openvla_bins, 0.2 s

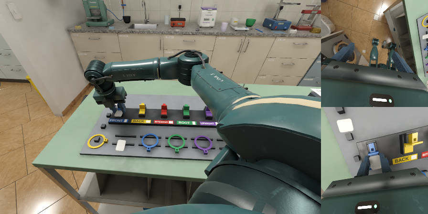R -181 14 619, 11 60 79, 99 -5 -10, 29. L -378 126 129, 0 77 64, 73 -44 52, 110. Base. Head -43 40. Camera 464, 0 -77 -64

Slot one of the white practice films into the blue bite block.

128 127 128 128 128 128 0 128 128 128 128 128 128 255 128 128 128 128 128
